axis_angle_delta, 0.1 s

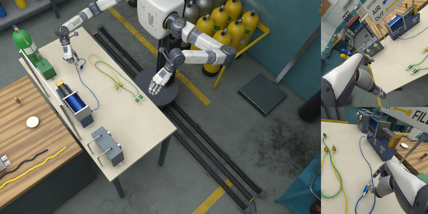R 612 -188 85, -26 27 -93, 72 70 0, 15, tips 15 26 124, 15 68 125, 6 43 74, -10 40 66, -22 39 59. L 400 419 318, 0 0 -100, -100 0 0, 96, tips 15 12 123, 21 -106 124, 4 -106 125, -13 -107 122, -28 -104 102. Base. Camera 971 980 1567, -35 -32 -88, -75 65 6

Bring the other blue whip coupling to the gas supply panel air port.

right position: -0.3 -0.1 0.0; rotation: 0.11 0.12 -0.99 9.6; gripper: 1.6; thumb: 0.0 0.0 0.0; index: 0.0 0.0 0.0; middle: 0.0 0.0 0.0; ring: 0.0 0.0 -0.1; little: 0.1 0.0 0.0
left position: 0.0 0.0 0.0
base: 0.0 0.0 0.0
